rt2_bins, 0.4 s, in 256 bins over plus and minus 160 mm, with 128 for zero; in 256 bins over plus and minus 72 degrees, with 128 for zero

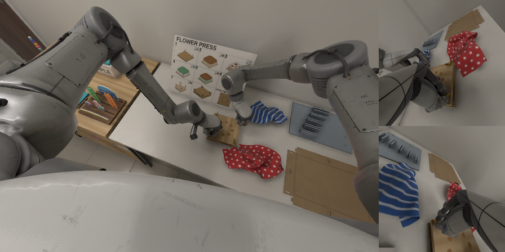R 560 -164 54, 1 0 -100, -66 -75 0, 0, tips 18 46 132, 25 57 135, 4 57 134, -11 43 68. L 456 -26 54, 1 0 -100, -38 92 0, 0, tips 17 -43 134, 26 -58 136, 7 -58 134, -11 -43 70. Base. Camera 120 14 735, 46 9 -88, 19 -98 0

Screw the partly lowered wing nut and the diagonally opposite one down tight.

0 129 128 127 128 128 40 255 129 132 126 127 126 128 127 126 128 128 129 125 128 127 127 128 128 37 255 129 122 124 128 132 126 128 132 125 128 128 126 128 128 128
